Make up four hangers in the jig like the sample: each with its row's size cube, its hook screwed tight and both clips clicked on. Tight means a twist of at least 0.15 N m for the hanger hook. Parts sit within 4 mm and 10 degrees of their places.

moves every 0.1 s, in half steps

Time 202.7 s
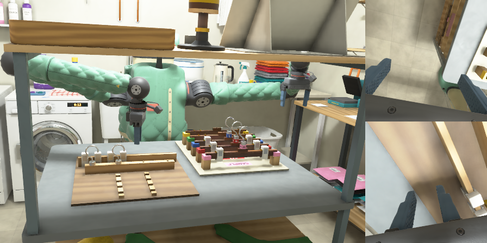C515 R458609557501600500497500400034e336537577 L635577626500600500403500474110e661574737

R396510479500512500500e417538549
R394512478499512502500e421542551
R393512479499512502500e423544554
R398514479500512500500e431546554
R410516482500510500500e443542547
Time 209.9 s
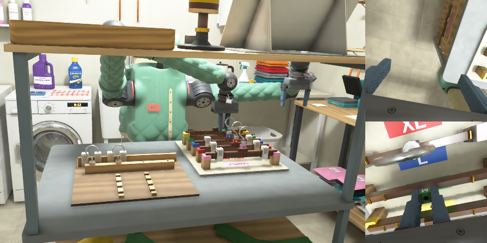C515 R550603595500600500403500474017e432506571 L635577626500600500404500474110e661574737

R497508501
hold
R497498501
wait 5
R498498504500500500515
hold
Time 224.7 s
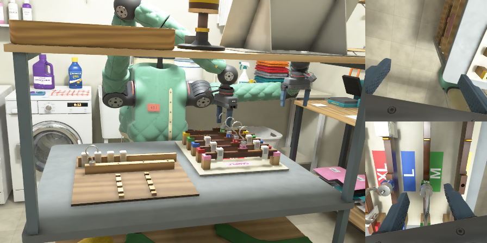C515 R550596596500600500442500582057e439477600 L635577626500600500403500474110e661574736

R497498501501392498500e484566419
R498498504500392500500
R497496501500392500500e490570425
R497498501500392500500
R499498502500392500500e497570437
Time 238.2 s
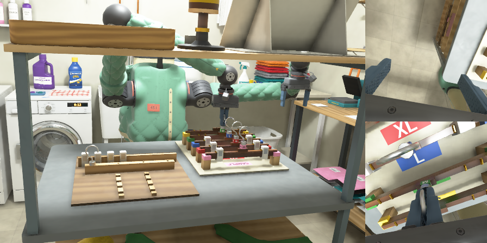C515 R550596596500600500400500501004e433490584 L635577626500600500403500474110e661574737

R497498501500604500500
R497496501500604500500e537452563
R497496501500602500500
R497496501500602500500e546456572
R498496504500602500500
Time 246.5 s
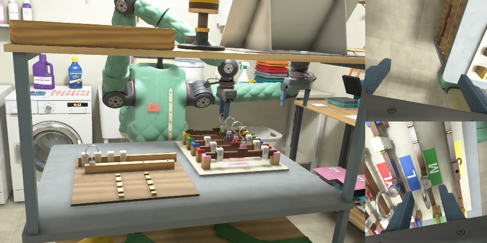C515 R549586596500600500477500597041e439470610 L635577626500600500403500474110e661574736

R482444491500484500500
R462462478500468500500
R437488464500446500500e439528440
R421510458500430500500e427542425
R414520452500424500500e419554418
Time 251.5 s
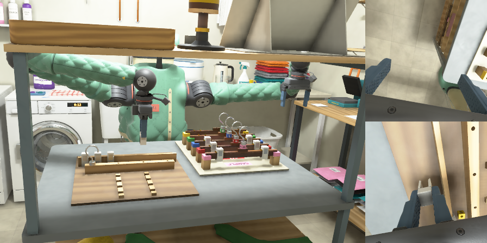C515 R466600552499600500527500404020e343531575 L635577626500600500404500474110e661575737

R572488573e571470472
R575486576e578468473
R574488573e581468475
R575488572e587470476
R575488572e588470479
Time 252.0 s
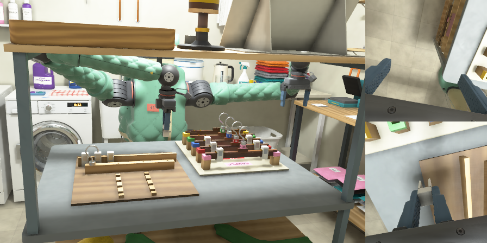C515 R490597574499600500527500404020e363521570 L635577626500600500403500474110e661574737

R574488573e594470482
R576486574e598470486
R573488571e598472491
R575488572e601474493
R577488568e602476495
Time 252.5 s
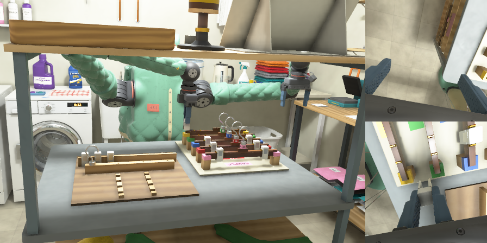C515 R511594593500600500527500404020e388511568 L635577626500600500403500474110e661574737

R583488565e610480497
R589486554e613484501
R595486544e614490504
R596488533e611496505
R600488521e613502506
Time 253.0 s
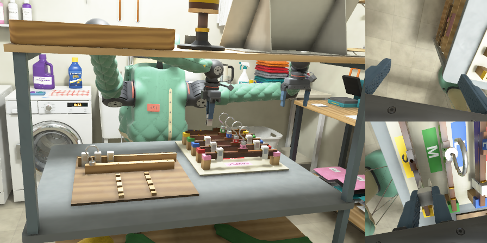C515 R538591606499600500527500404020e418505569 L635577626500600500403500474110e661574737

R602488509e607508507
R601490497e603516507
R599492489e598520507
R596498485e596524508
R582512487e585530507
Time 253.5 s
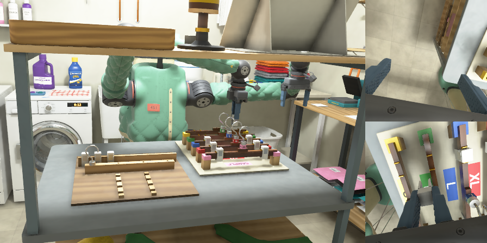C515 R566590604499600501527501404020e444507572 L635577626500600500403500474110e661574737

R560526489e569534503
R532530492e547530498
R510528498
R497516501
hold
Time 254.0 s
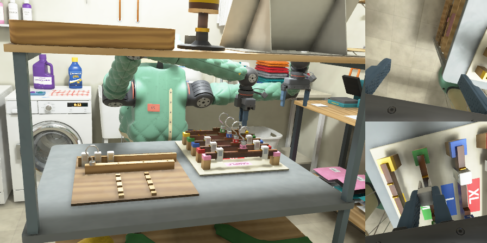C515 R572597602500600500527500404020e453512572 L635577626500600500403500474110e661574736

hold
hold
R498510499
R498524499
R498530499
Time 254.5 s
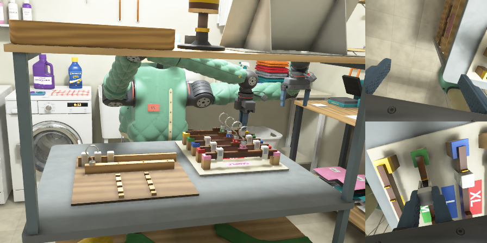C515 R572600602500600500527500404020e453514571 L635577626500600500404500474110e661574737

R497530501e520518497
R498532504
R498532504
R497528501
R497526501
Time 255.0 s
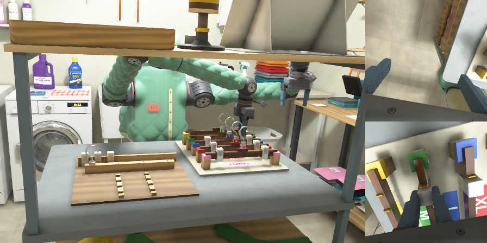C515 R573608602500600500527500404020e455517570 L635577626500600500403500474110e661574737

R497526501
R497524501
R497512501
R497500501e508504502
R497498501e510502503
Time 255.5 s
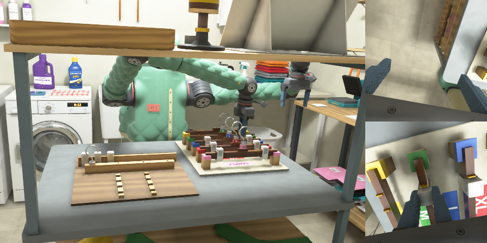C515 R573608602500600500527501404020e455517570 L635577625500600500403500474110e661574736

hold
hold
hold
R496498503500500500522
hold
hold
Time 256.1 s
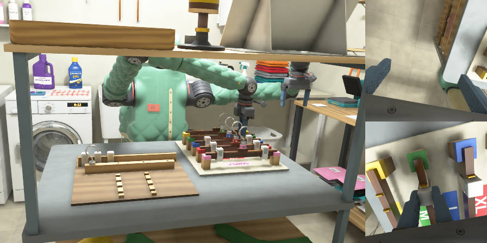C515 R573608602500600500527500404030e455516571 L635577626500600500404500474110e661574737

R498496504
hold
hold
R497492501
R497474501
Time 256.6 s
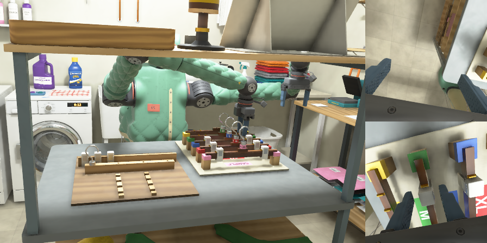C515 R573607602500600500527500404042e455516571 L635577626500600500403500474110e661574737

R491458500
R462462491e471488496
R431474481e441488487
R408486473e423496479
R398496471500502500500e416504475
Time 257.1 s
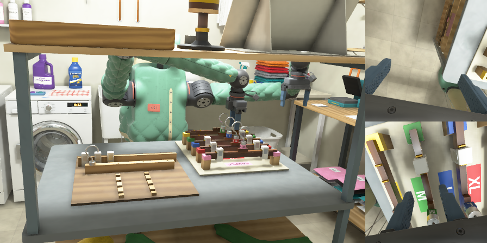C515 R560600598500600500527500404042e440512569 L635577626500600500403500474110e661574736

R398502471e413506476
R398504471e413508481
R397504472e411510484
R397502472e407512487
R398502471e405512490
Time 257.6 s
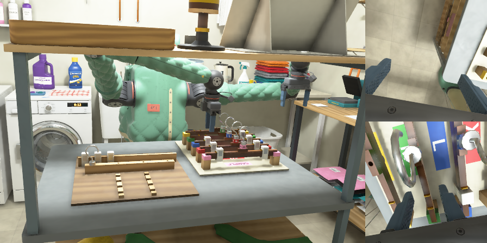C515 R532601590500600500526500404042e412512565 L635577626500600500404500474110e661574737

R401502470e408516494
R400502467e404518497
R399502464e404522501
R399502460e402524505
R404504455e406528507
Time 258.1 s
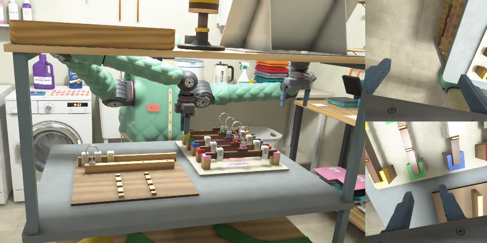C515 R504603580500600500526500404042e382516566 L635577626500600500403500474110e661574737

R407504453e411530509
R409504449e412532512
R411502446e413534515
R409502440e418536518
R414502441e424534519
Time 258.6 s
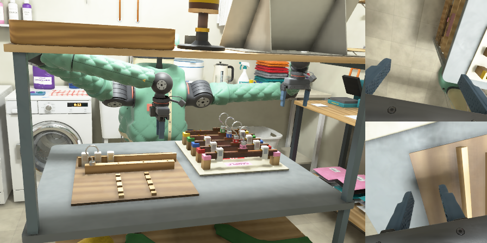C515 R480604565500600501526500404042e356525571 L635577626500600500404500474110e661574737

R413504438e427534522
R413504438e433536523
R414502436e438536523
R416502437e442534524
R417504440e447532524
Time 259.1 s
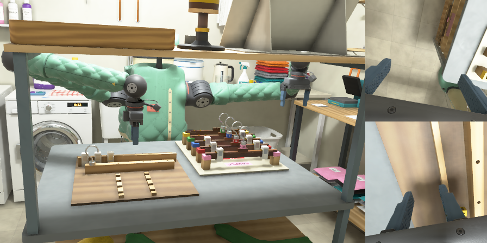C515 R456606548500600501526501404042e335534579 L635577626500600500403500474110e661575737

R417506440e452532522
R422510443e460528520
R441522457
R464532474
R482536488
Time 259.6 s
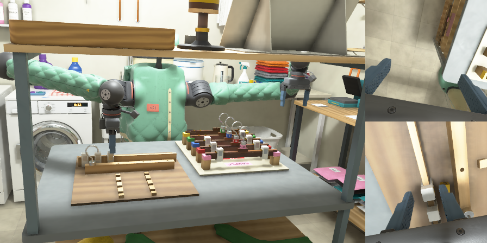C515 R439611534500600501526501404042e324542585 L635577626500600500404500474110e661575737

R494528499
R499516502
hold
hold
hold
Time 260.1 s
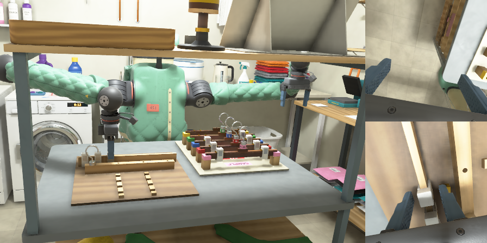C515 R439615534500600500526500404042e324544584 L635577626500600500403500474110e661575737

R496498503498500499460
R496498503498500499460
R498498504500500500460
hold
hold
R497498501
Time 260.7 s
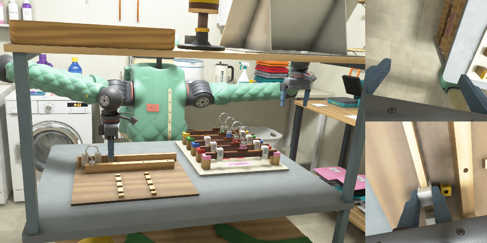C515 R439615534500600500526500404020e323544584 L635577626500600500403500474110e661575737

hold
hold
R497476501
R499452502e509480500
R503440506e511474501
R514440512e518474496
